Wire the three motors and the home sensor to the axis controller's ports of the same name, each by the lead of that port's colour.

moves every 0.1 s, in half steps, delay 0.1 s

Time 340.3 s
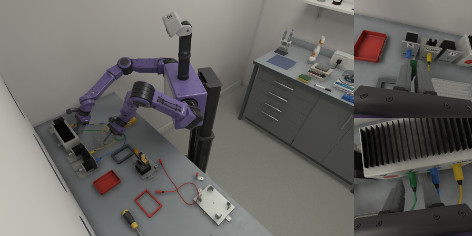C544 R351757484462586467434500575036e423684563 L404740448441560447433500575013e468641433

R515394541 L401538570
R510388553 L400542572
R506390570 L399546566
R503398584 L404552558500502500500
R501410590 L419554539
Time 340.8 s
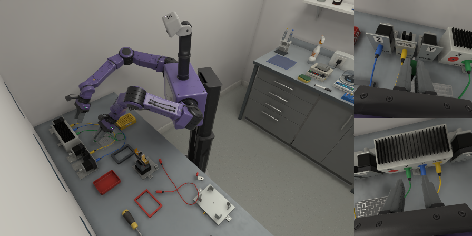C544 R353738494462586467434500575036e425673574 L386748460441561447434500575013e458654443

R501424584 L440554521e479566534
R501448560 L464540507
hold
R501488514 L494508497
hold
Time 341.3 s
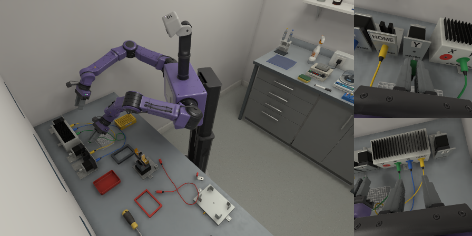C544 R354726506462586467434500575036e429667587 L376756464440561447434500575013e454666449

hold
hold
hold
hold
L494506495
L487512489
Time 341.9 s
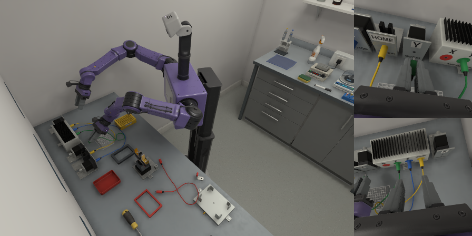C544 R354726507462586467434500575036e430667587 L376756464440561448434500575013e453666449

L481518486
L479520484500498502500
L478516482
L478508482
L480504482
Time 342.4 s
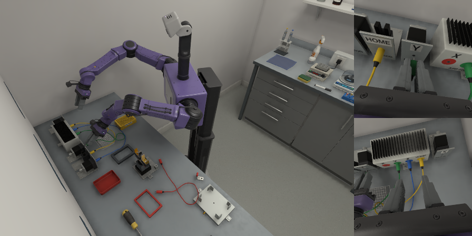C544 R353726507462587467434500575036e430667587 L372759461440560447434500575013e453670449

L480500482
L479500484
L476500480
L476500482
L478500482498502502500
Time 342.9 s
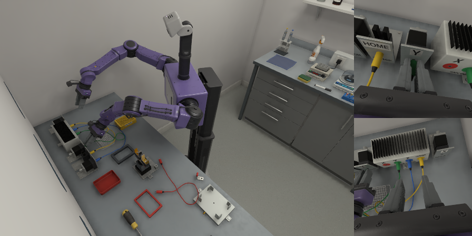C544 R354725507462586467434500575036e430667587 L370759459441561447433500574013e452672448

L479500484
hold
hold
hold
L489500493
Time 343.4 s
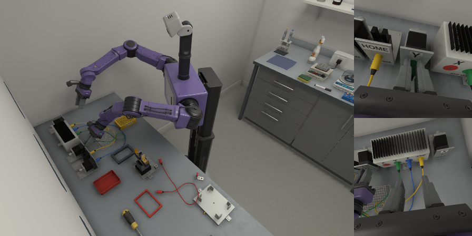C544 R354725507462586467434500575036e430667587 L370759459441561447434500575013e452672447

L494500497
L498500500
L500500502
L502500504
hold
